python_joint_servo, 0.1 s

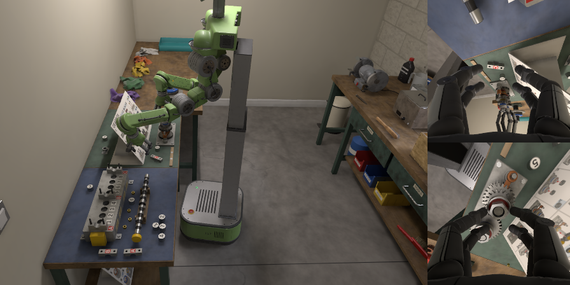R joints -38 -25 52 86 117 151 115, 343 7 964, 0 -1 -100, 76 66 -1, 38, tips 18 -27 147, 18 27 147, -18 27 146, -18 -26 146. L joints 42 -19 82 32 132 153 -114, 373 373 972, -8 -41 -91, 98 -21 0, 55, tips 19 36 146, 18 -36 146, -18 -35 146, -18 35 147. Torso joints 826. Base. Camera -120 1704 2023, 7 -81 -58, -99 -11 5
right.servo_j([-0.663, -0.433, 0.914, 1.501, 2.048, 2.632, 1.999])
right.gripper.move(0.038)
right.move_thumb(0.018, -0.027, 0.147)
right.move_index(0.018, 0.027, 0.147)
right.move_middle(-0.018, 0.027, 0.146)
right.move_ring(-0.018, -0.026, 0.146)
left.servo_j([0.727, -0.332, 1.436, 0.555, 2.304, 2.667, -1.986])
left.gripper.move(0.055)
left.move_thumb(0.019, 0.036, 0.146)
left.move_index(0.018, -0.036, 0.146)
left.move_middle(-0.018, -0.035, 0.146)
left.move_ring(-0.018, 0.035, 0.147)
torso.move(0.826)
base.move(0.000, 0.000, 0.000)

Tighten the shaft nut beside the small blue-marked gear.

right.servo_j([-0.671, -0.449, 0.980, 1.428, 2.109, 2.561, 1.599])
right.move_thumb(0.018, -0.028, 0.147)
right.move_index(0.018, 0.028, 0.147)
right.move_middle(-0.018, 0.026, 0.147)
right.move_ring(-0.018, -0.027, 0.146)
left.move_thumb(0.019, 0.035, 0.146)
left.move_index(0.018, -0.035, 0.146)
left.move_ring(-0.018, 0.034, 0.147)
